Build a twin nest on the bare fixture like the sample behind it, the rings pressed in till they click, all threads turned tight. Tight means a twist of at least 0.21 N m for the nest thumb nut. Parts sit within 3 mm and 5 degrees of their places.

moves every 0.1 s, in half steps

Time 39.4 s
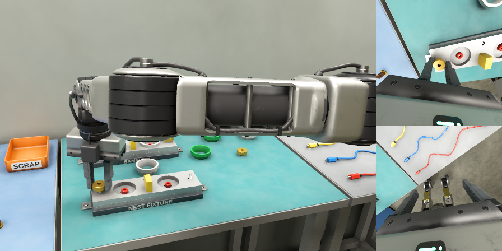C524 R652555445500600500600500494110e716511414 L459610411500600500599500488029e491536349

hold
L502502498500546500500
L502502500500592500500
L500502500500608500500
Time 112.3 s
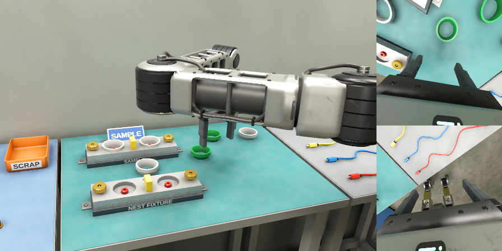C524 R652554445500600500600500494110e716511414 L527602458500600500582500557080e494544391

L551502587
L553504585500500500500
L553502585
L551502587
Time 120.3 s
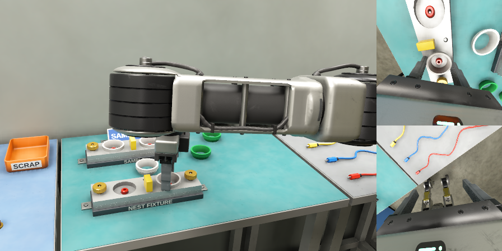C524 R652555445500600500600500494110e716512414 L495613423499600500507500600058e490537354

hold
hold
L502498500498498498510
hold
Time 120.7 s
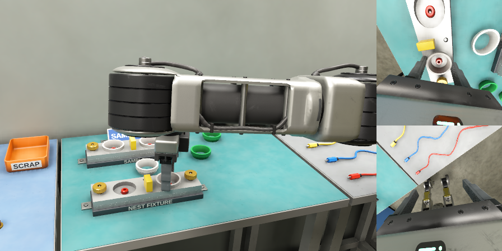C524 R652554445500600500600500494110e716512414 L495613423500600500506500600068e490537354

hold
L500498500500500500500
L498500500
hold
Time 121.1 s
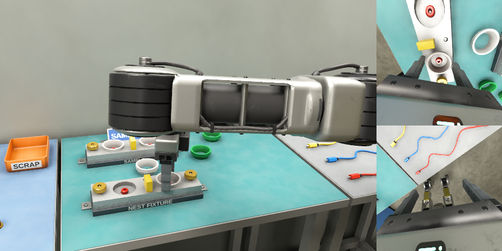C524 R652555445500600500600500494110e716512414 L495612423500600500506500600068e490537354

hold
hold
L500482500
L500464502500502500512
L491454515500510500500
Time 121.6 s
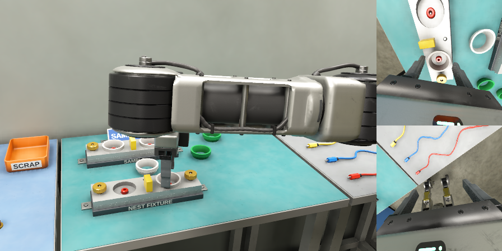C524 R652555445500600500600500494110e716512414 L495609423500600500506500600068e491537353

L482454529500518500500
L476472542500526500500
L470492549500532500500
L468502553500534500500
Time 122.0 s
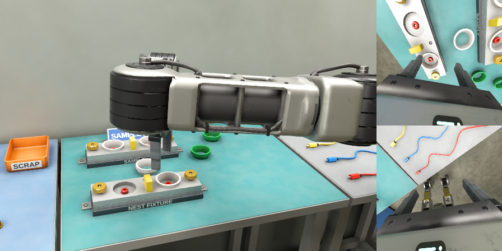C524 R652555445500600500600500494110e716512414 L490602431500600500525500597080e490538360

L468504553500532500500
L468506551500532502500
L470512549500532502500
L473526544500528500500
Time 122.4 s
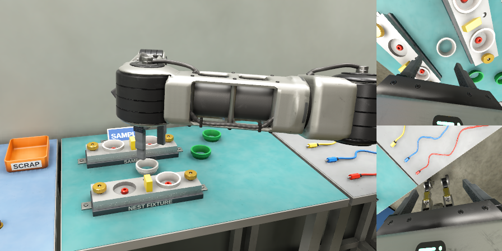C524 R652555445500600500600500494110e716512414 L483604443500600499548501588080e489541372

L479540535502522500500
L488540518502512502500
L495530505
L498518502500500500500
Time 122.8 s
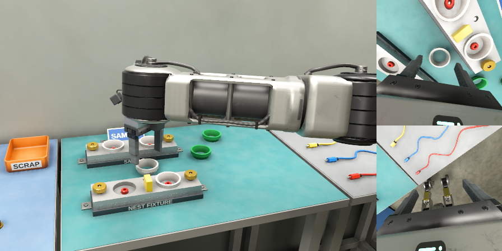C524 R652555445500600500600500494110e716512414 L480612447499600499557501582080e490543377

L500510502
hold
hold
L500500498
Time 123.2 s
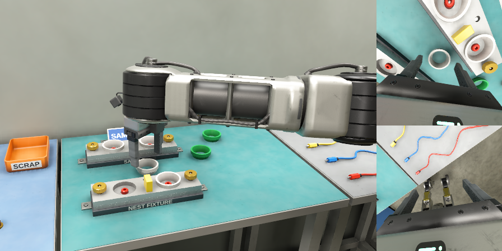C524 R652555445500600500600500494110e716512414 L480613448500600500557500582080e490543378

hold
hold
hold
L500512500
L500522500
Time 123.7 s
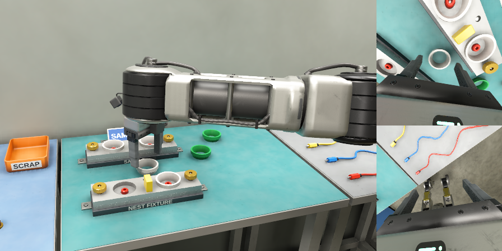C524 R652555445500600500600500494110e716512414 L480614447500600500557501582080e490543378

L500526500
L500522500
L502512500
L502504500
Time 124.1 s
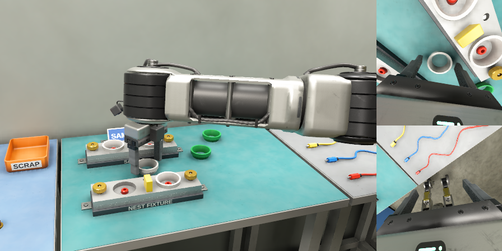C524 R652555445500600500600500494110e716512414 L480618447500600499557501582080e490544379

hold
L500500500500500500460
hold
hold
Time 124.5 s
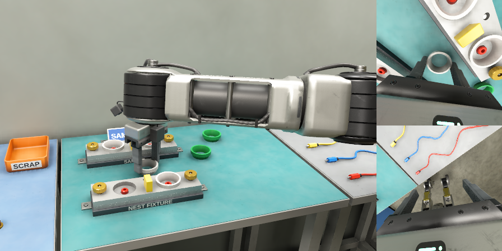C524 R652555445500600500600500494110e716512414 L480618447500600499557501582057e490544379

hold
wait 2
L500478500
L500454500
L498432498
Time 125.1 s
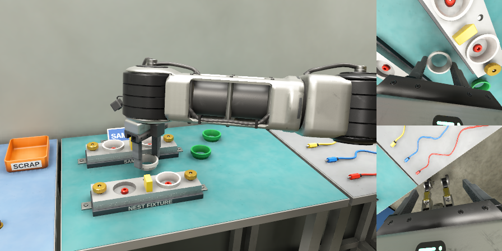C524 R652555445500600500600500494110e716512414 L480613447500600500557500582057e490543378

L497422493500498500500
L491434470500486500500
L485456442500472500500
L481480427500466500500e497490430
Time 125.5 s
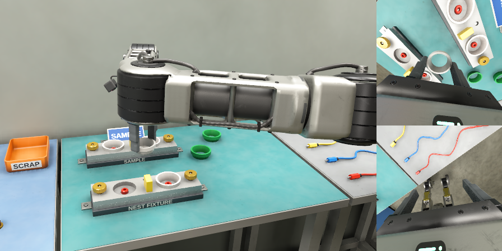C524 R652555445500600500600500494110e716512414 L479600441500600500548500588057e489540370

Re498504502 L480498423500464500500e501494429
L480506423498462498500e505490430
L480506423498462498500e509488432
L481514427500466500500e510494439
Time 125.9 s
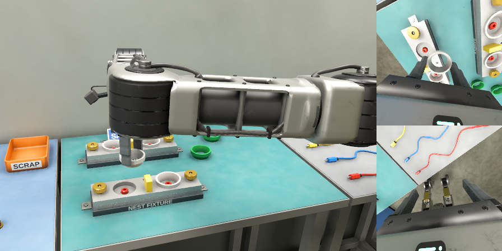C524 R652555445500600500600500494110e716512414 L474600424500600500521500598057e490538354

L483522438500470500500e512492447
L489528461500482500500e508492471
L495528485e501502494
L498520498500498500500
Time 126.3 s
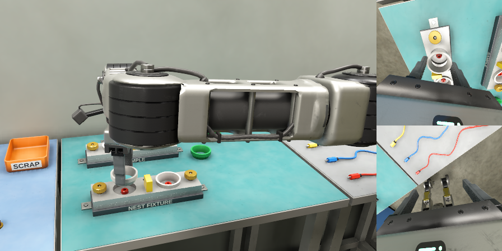C524 R652554445500600500600500494110e716512414 L472605415500600500507500600057e492537347

L500512500
L500504498
hold
L500500500
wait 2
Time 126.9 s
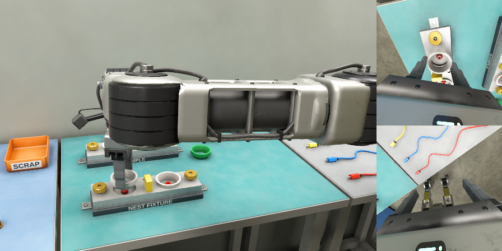C524 R652555445500600500600500494110e716512414 L472607415500600500506500600057e492537347

L500510500
L500520500
L500524502
L500522500
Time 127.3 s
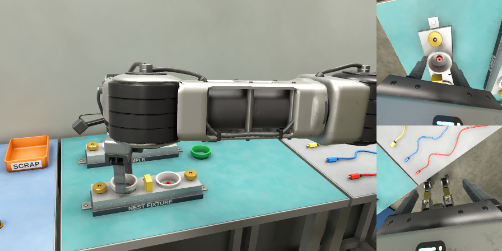C524 R652555445500600500600500494110e716512414 L471610415500600500506500600057e492538348

L500518500
L500516500
L500516500
L500522500
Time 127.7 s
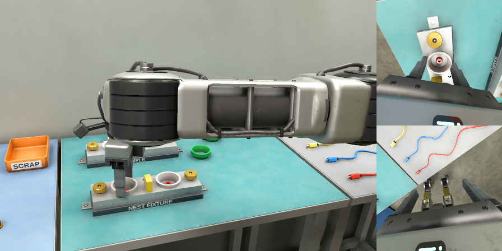C524 R652555445500600500600500494110e716512414 L471612415500600500506500600057e491537349

L500526500
L500530500
L500532500
hold
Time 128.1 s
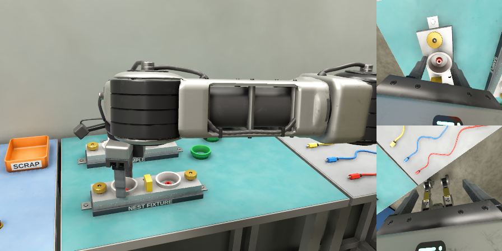C524 R652555445500600500600500494110e716512414 L472613415499600501506499600058e491537349

hold
L500520500
L500512498
L500504498
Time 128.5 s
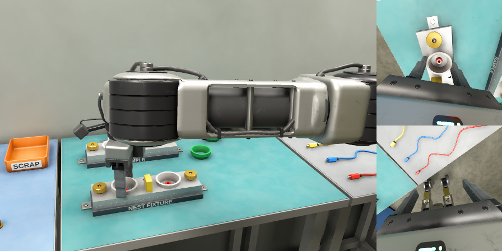C524 R652555445500600500600500494110e716512414 L472613415500600500506500600057e491537349

L500498500498500500500
L500498500
L500498500
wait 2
L500500500500500500511
hold
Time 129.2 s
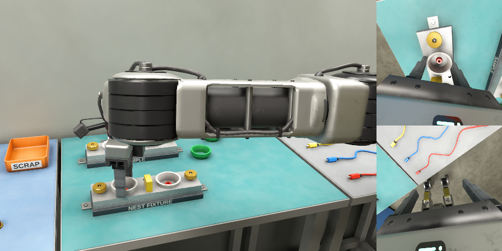C524 R652554445500600500600500494110e716512414 L472612415500600499506501600057e491537349

hold
hold
hold
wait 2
L500494500
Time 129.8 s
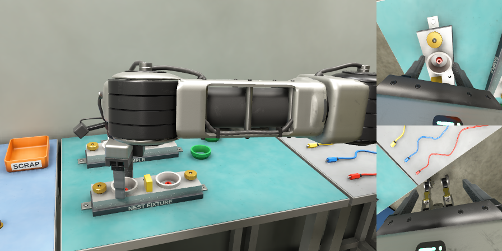C524 R652555445500600500600500494110e716512414 L472612415500600499506501600068e491537349

L500488500
L500486500
L500488500
hold
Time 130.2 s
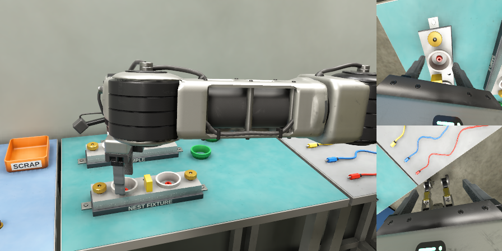C524 R652555445500600500600500494110e716512414 L471610415500600500506500600068e492537348

hold
L500500500500500500478
hold
hold
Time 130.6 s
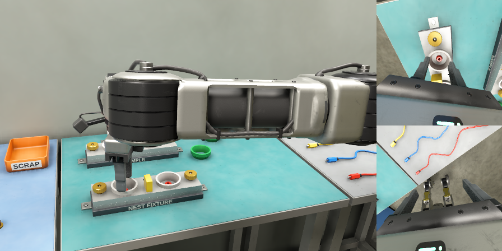C524 R652555445500600500600500494110e716512414 L472609415500600500506500600046e492537348

hold
L500502500
L500508500
L500514500
L500518500
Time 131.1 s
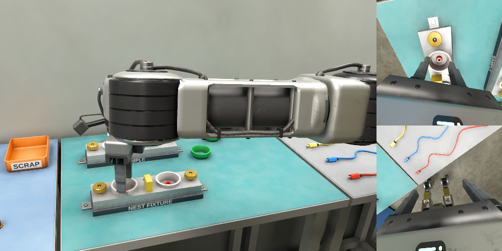C524 R652554445500600500600500494110e716512414 L472610415500600500506500600046e492537348

L500524500
L500532500
L500538500
L500538500
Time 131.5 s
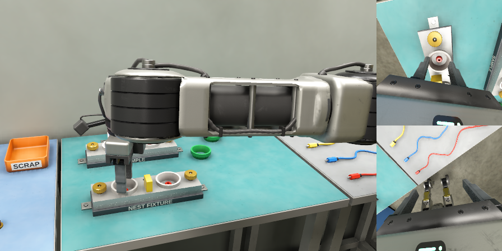C524 R653555445499600500600501494110e716512414 L472611415499600500506500600046e491537349

hold
hold
L500526500
L500516500
L500506500
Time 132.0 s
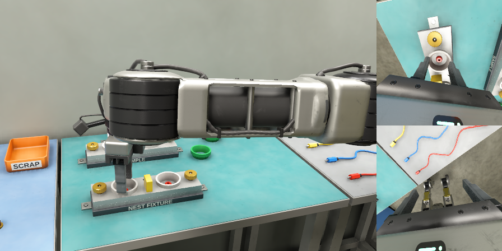C524 R652555445500600500600500494110e716512414 L472611415500600500506500600046e491537348

L500498500500500500522
L500496500
hold
hold
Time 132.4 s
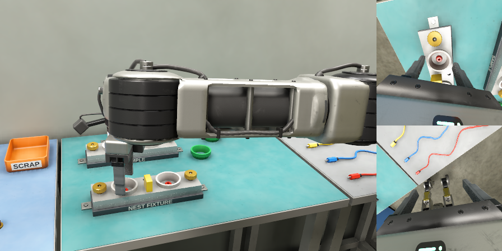C524 R652554445500600500600500494110e716512414 L472610415500600500506500600068e492537348

hold
L500506500
L500510500
L500512500
L500510500
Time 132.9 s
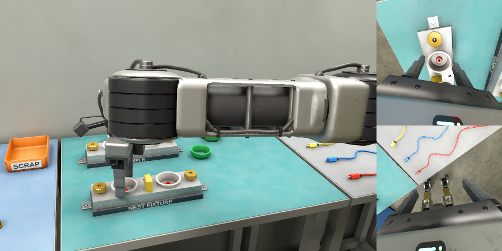C524 R652554445500600500600500494110e716512414 L472612415500600500506500600068e491537349

L500506500
hold
hold
L500500500500500500472
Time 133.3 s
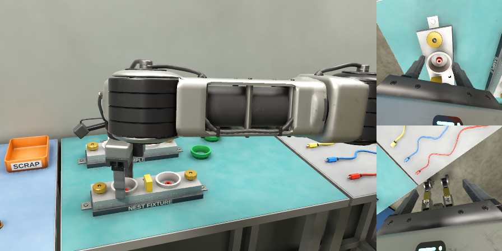C524 R652555445500600500600500494110e716512414 L472612415500600500506500600068e491537349

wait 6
L500498500
hold
hold
L500498500500500500511
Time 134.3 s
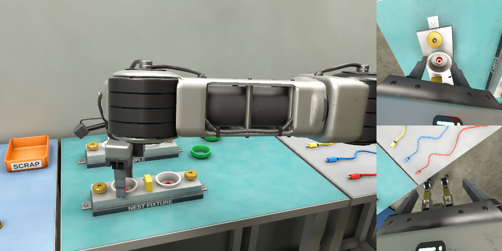C524 R652555445500600500600500494110e716512414 L472612415500600500506500600060e491537349

hold
hold
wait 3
L500482500e501508494
L500460500
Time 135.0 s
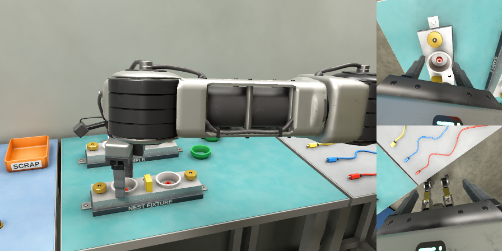C524 R652555445500600500600500494110e716512414 L472611415500600500506500600068e492537348

L500438498
L499426494500500500540
L499418482500500500540
L499414471500500500527
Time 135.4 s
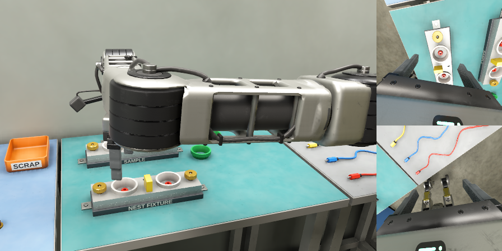C524 R652555445500600500600500494110e716512414 L471595413500600500506500600108e493536344

L498418465
L498428465
L497448473e505504487
L499466484e504502491
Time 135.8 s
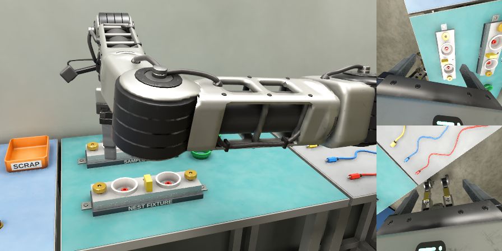C524 R652554445500600500600500494110e716512414 L471579406499600500506500600110e495535338

L500484492e500502500
hold
L500500500
hold
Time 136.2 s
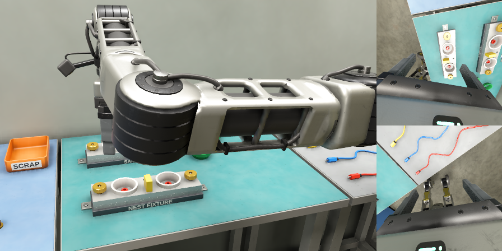C524 R652555445500600500600500494110e716512414 L471577405500600500506500600110e495536338

hold
hold
hold
hold
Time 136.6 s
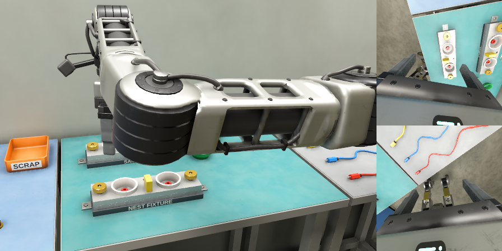C524 R652555445500600500600500494110e716512414 L471577405500600500506500600110e495536338

hold
hold
hold
hold
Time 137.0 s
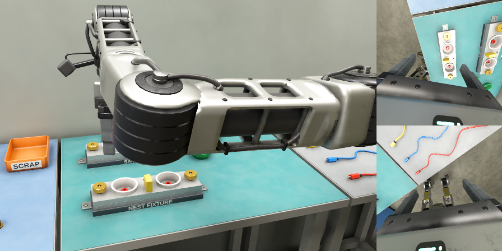C524 R652555445500600500600500494110e716512414 L471577405500600500506500600110e495536338

done
